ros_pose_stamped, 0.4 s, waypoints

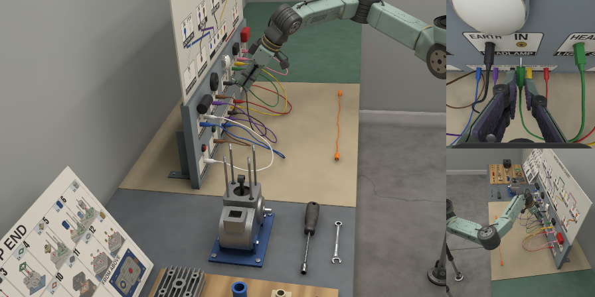R 840 46 156, 56 0 -83, -1 -100 0, 11. Base. Camera 513 1501 812, 24 -82 -52, -97 -23 -8
pose: {position: {x: 0.8404, y: 0.0457, z: 0.1561}, orientation: {x: 0.956, y: -0.003, z: 0.294, w: 0.001}}
gripper: {position: 0.0115}
base: {forward: 0.0000, left: 0.0000, turn_left: 0.000}

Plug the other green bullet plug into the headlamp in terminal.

pose: {position: {x: 0.8559, y: 0.0450, z: 0.1579}, orientation: {x: 0.956, y: -0.002, z: 0.293, w: 0.001}}
gripper: {position: 0.0000}
base: {forward: 0.0001, left: 0.0000, turn_left: 0.000}
